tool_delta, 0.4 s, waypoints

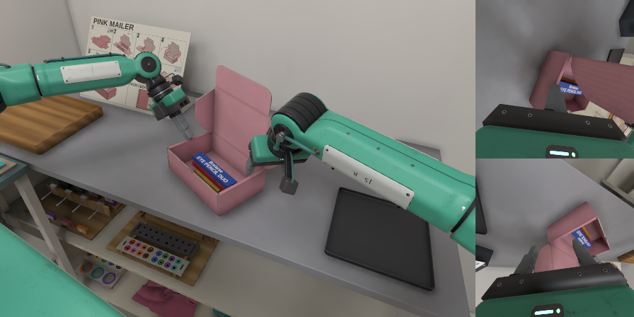R 85 436 533, -13 87 47, -98 -3 -21, 72. L -120 489 737, 53 80 -29, 67 -60 -44, 0. Base. Camera 1423, 3 61 79, 100 -4 0

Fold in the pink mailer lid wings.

R473451501516473522500 L500494509502500499501 B500500499
